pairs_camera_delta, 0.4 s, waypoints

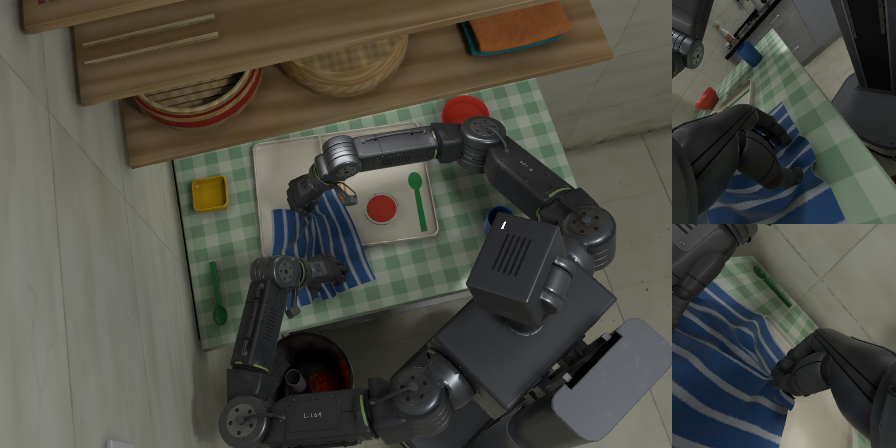R -65 -31 1562, 7 36 93, -95 30 -4, 0, tips 12 34 105, 19 43 106, 4 42 106, -11 38 102, -23 40 92. L -17 134 1545, 7 36 93, -93 36 -7, 34, tips 12 -15 104, 18 -57 104, 3 -67 104, -10 -65 102, -23 -66 92. Base. Camera 2277, -6 -36 -93

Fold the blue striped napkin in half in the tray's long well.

R: position x=+0 y=-1 z=+0 thumb thumb_x=+3 thumb_y=+21 thumb_z=-9 index index_x=-2 index_y=-11 index_z=-5 middle middle_x=+0 middle_y=-7 middle_z=-3 ring ring_x=+0 ring_y=+0 ring_z=+1 little little_x=+0 little_y=+0 little_z=+0 | L: position x=+2 y=+0 z=+3 rotation rx=+0.0 ry=+0.3 rz=-0.1 grip=-23 thumb thumb_x=+2 thumb_y=-13 thumb_z=-1 index index_x=-1 index_y=+7 index_z=+0 middle middle_x=+0 middle_y=+8 middle_z=-1 ring ring_x=+0 ring_y=+12 ring_z=+0 little little_x=+0 little_y=+11 little_z=+0 | base forward=+0 left=+0 turn_left=+0.0
